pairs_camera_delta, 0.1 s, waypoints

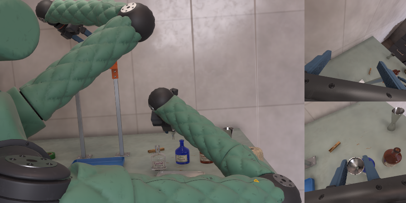R 76 105 1393, 22 51 83, 97 -1 -25, 36. L -270 -257 1589, 66 45 60, 65 7 -76, 110. Camera 465, -7 -98 -16

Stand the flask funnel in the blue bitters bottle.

R: position x=+25 y=-3 z=+12 rotation rx=-0.1 ry=+0.0 rz=-0.9 grip=-6 | L: position x=-1 y=+0 z=+0 rotation rx=+0.1 ry=+0.0 rz=+0.0
